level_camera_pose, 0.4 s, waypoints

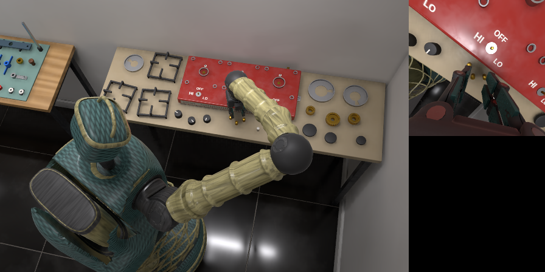R 19 1575 817, 0 100 0, 99 0 17, 34. Base. Camera 2482, -7 91 41, 100 8 0
R505894454500600500599500517034 B500500500

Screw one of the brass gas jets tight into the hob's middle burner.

R504897449500600500584500554034
